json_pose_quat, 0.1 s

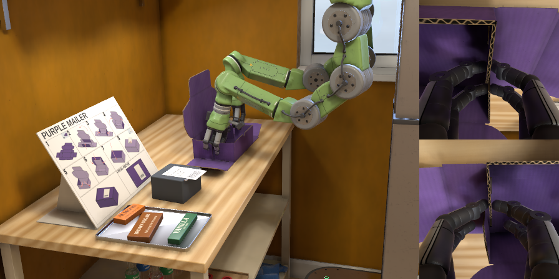R 516 -143 63, 1 0 -100, 3 100 0, 3, tips 19 -7 145, 18 11 141, -18 30 146, -18 -30 146. L 536 84 43, 24 -2 -97, 5 100 -1, 0, tips 19 4 145, 18 -9 140, -18 -6 139, -18 7 138. Base. Camera -41 1767 656, 31 -90 -31, -95 -32 -4
{"right": {"position": [0.516, -0.143, 0.063], "rotation": [0.003, 0.015, 1.000, -0.002], "gripper": 0.003, "thumb": [0.019, -0.007, 0.145], "index": [0.018, 0.011, 0.141], "middle": [-0.018, 0.030, 0.146], "ring": [-0.018, -0.030, 0.146]}, "left": {"position": [0.536, 0.084, 0.043], "rotation": [0.122, 0.023, 0.992, -0.006], "gripper": 0.000, "thumb": [0.019, 0.004, 0.145], "index": [0.018, -0.009, 0.140], "middle": [-0.018, -0.006, 0.139], "ring": [-0.018, 0.007, 0.138]}, "base": [0.000, 0.000, 0.000]}

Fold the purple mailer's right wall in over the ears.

{"right": {"position": [0.511, -0.151, 0.095], "rotation": [0.001, 0.020, 1.000, 0.007], "gripper": 0.030, "thumb": [0.019, -0.025, 0.146], "index": [0.018, 0.027, 0.145], "middle": [-0.018, 0.040, 0.146], "ring": [-0.018, -0.040, 0.146]}, "left": {"position": [0.536, 0.084, 0.038], "rotation": [0.118, 0.024, 0.993, -0.006], "thumb": [0.019, -0.009, 0.138], "index": [0.018, 0.005, 0.133], "middle": [-0.018, 0.005, 0.133], "ring": [-0.018, -0.004, 0.133]}}
